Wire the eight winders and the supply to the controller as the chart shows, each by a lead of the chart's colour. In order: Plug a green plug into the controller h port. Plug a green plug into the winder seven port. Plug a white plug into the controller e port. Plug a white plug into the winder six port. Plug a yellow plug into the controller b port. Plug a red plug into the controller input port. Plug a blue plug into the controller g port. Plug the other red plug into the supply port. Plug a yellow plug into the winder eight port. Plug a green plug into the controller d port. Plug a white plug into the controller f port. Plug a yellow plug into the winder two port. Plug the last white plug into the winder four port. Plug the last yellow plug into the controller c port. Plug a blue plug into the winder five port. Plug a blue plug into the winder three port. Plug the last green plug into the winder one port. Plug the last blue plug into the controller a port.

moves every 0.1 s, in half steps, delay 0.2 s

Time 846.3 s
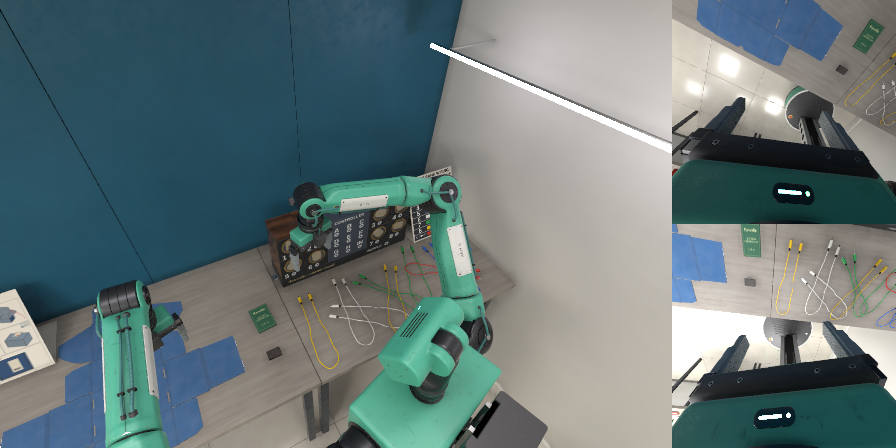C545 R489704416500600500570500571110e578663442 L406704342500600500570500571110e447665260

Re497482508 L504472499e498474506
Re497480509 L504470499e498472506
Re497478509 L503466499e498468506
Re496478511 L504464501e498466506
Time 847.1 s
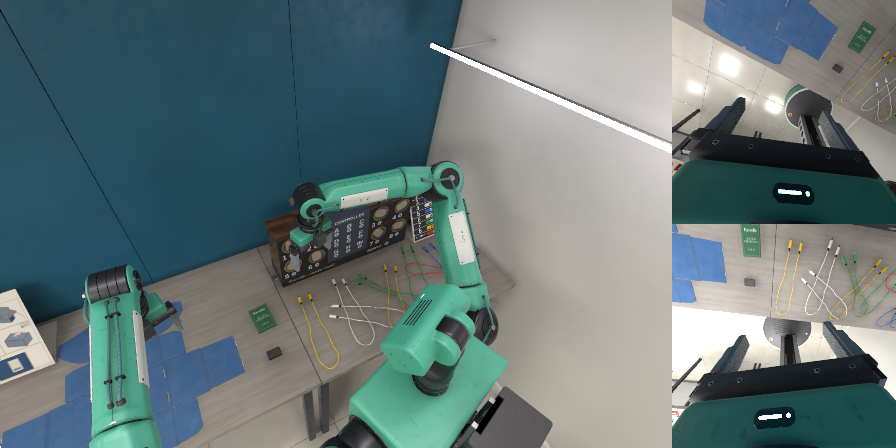C545 R489704416500600501570500571110e578654446 L406691342500600500570500571110e447653260

Re493472513 L504456499e498456506
R504500499e493472513 L504452501e498454506
Re492470512 L504452501e497456508
Re492470510 L503452499e497456508
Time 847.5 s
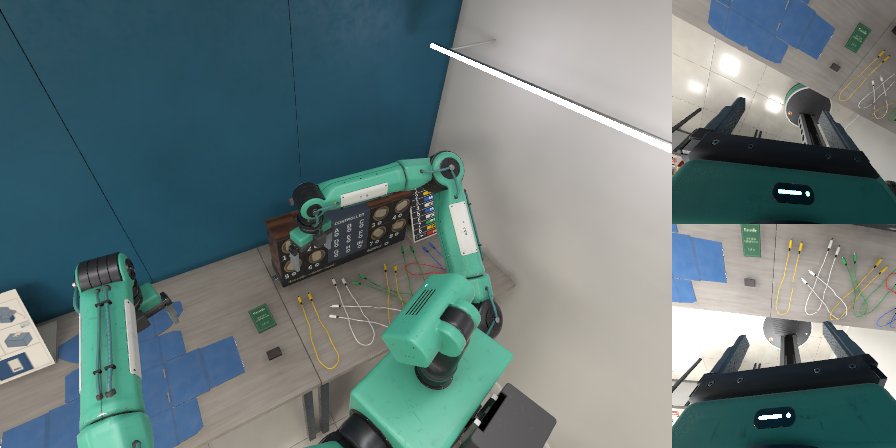C545 R489704416500600501570500571110e577647448 L406682342500600500570500571110e447644260

Re492472510 L503450499e498456506
Re490472511 L504448499e500454506
R504498499e490472511 L504448499e499454508
Re490472509 L504450499e499454508
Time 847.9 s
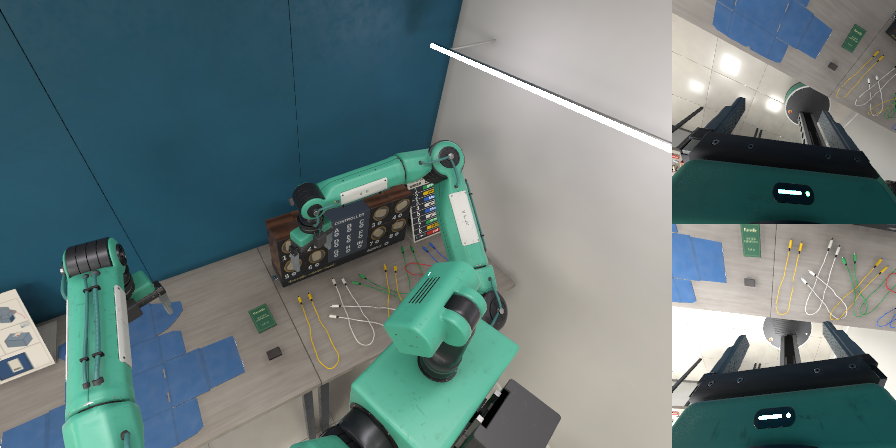C545 R489704416500600501570500571110e576641450 L406672342500600500570500571110e447634260

Re488472509 L504454501e497456508
Re488472509 L504454501e496456505
Re488472509 L503452499e496456505
Re488474509 L503452499e498456506
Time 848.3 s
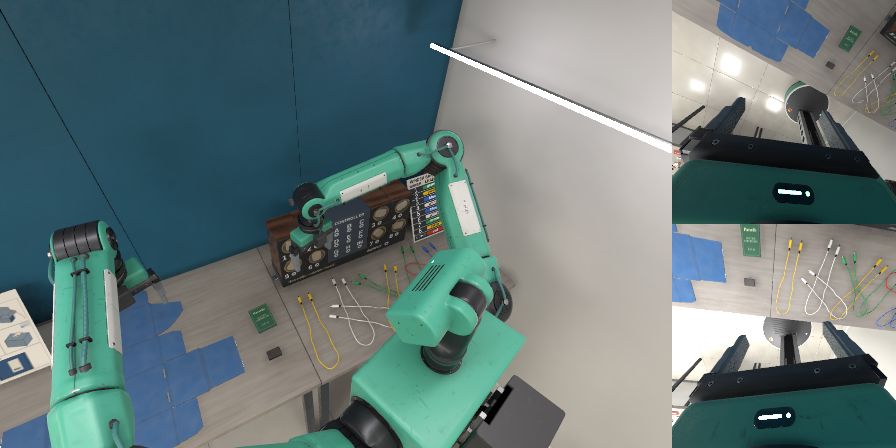C545 R489704416500600501570500571110e575634452 L406663342500600500570500571110e447625260

Re487474508 L504456499e498456506
Re487472508 L506456500e498456506
R504498499e487474508 L504454499e498456506
Re487474508 L504454499e497458508
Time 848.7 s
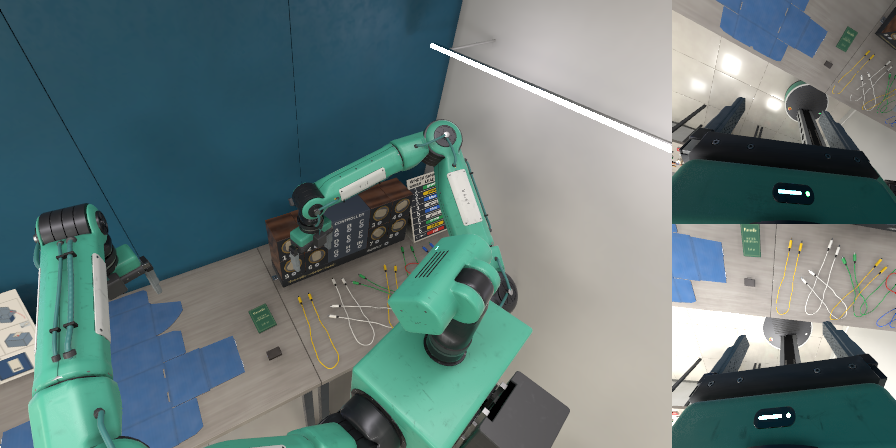C545 R489704416500600500570500571110e573628453 L406654342500600500570500571110e448616260

Re487474508 L504456499e497458508
Re485474507 L504456501e495458507
R504498499e485474507 L504458501e496456505
Re485472507 L504460499e496456505
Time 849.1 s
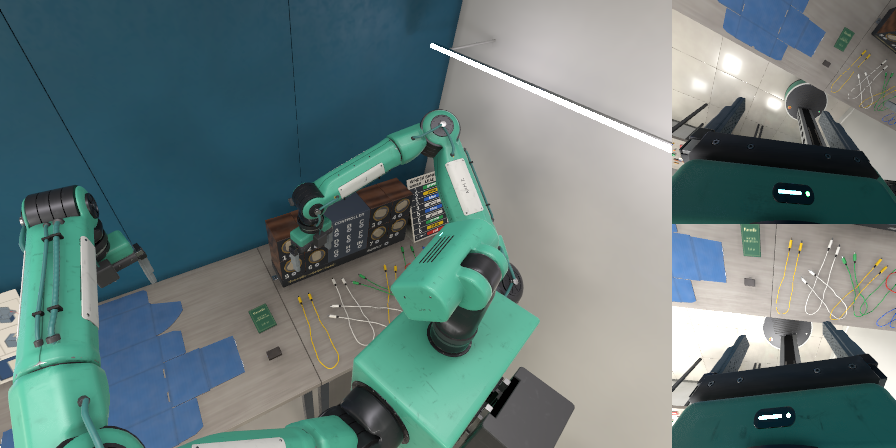C545 R489704416500600501570500571110e570622455 L406645342500600500570500571110e447607260

Re483474505 L504462499e497458503
Re485478505 L504464499e496462505
Re488482504 L504466499e497466508
R504498499e488486504 L504470499e497472508
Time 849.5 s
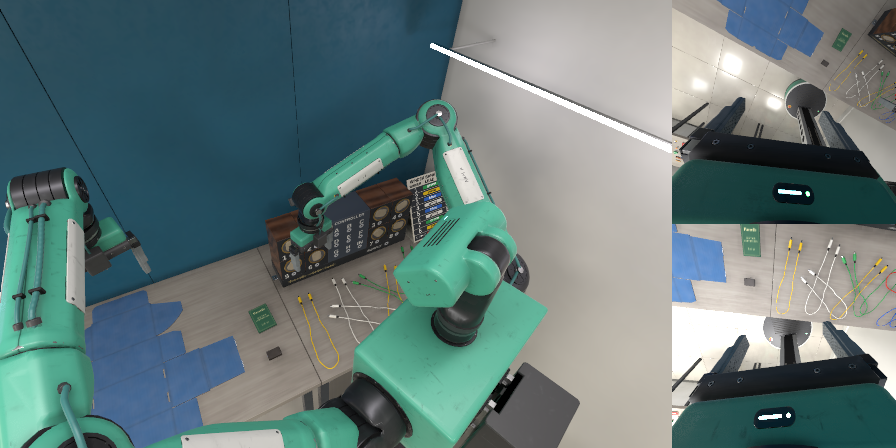C545 R489704416500600501570500571110e568616456 L406637342500600500570500571110e447598259

Re489488502 L504470499e497474508
Re490488503 L504472499e497476508
Re490490503 L504476499e497478508
R504496499e492492504 L506480500e497480508
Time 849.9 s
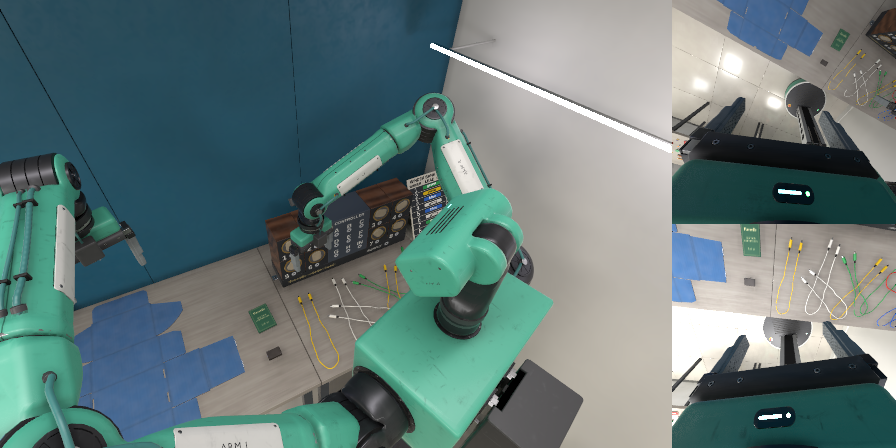C545 R489704416500600501570500571110e566613456 L406632342500600500570500571110e447593259

Re493494502 L506482500e497484508
L504486501e497488508
L504488501e497492508
L504492499e497494508
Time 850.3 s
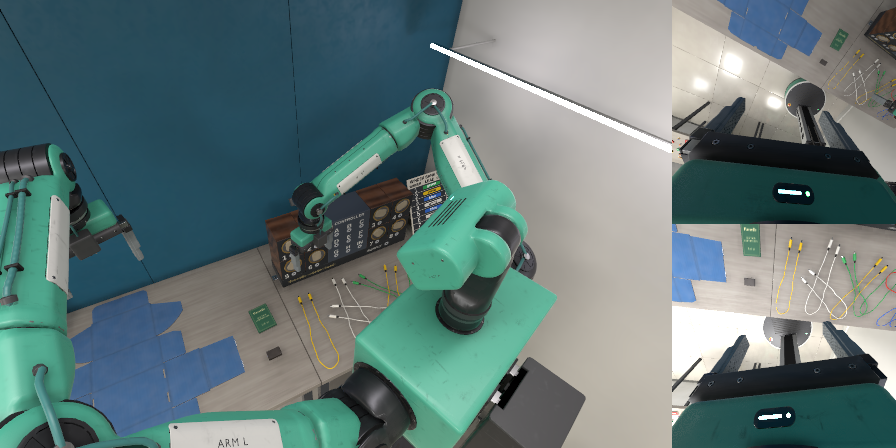C545 R489704416500600500570500571110e565611457 L406628342500600500570500571110e447590259

L504494499
hold
hold
R504502501494508500460
R505510504489516500460
